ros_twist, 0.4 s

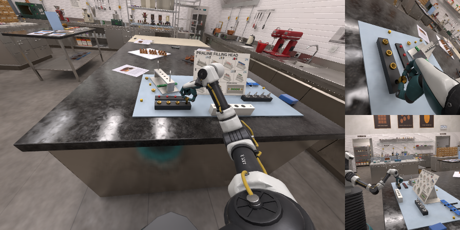R 541 -488 68, 0 0 -100, 97 25 0, 11, tips 17 27 106, 18 62 108, 6 44 63, -10 41 57, -22 41 52. Base. Head -35 34. Camera 131 -57 440, 59 -48 -65, -58 -81 8

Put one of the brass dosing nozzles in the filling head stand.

twist: {linear: {x: 0.002, y: -0.061, z: 0.117}, angular: {x: 0.01, y: -0.05, z: -0.64}}
gripper: {position: 0.000}
thumb: {thumb_x: 0.000, thumb_y: 0.000, thumb_z: 0.000}
index: {index_x: 0.000, index_y: 0.000, index_z: 0.000}
middle: {middle_x: 0.000, middle_y: 0.000, middle_z: 0.000}
ring: {ring_x: 0.001, ring_y: 0.004, ring_z: -0.002}
little: {little_x: 0.000, little_y: 0.000, little_z: 0.000}
cmd_vel: {linear: {x: 0.000, y: 0.000}, angular: {z: 0.000}}
head: {pan: 0.00, tilt: 0.00}
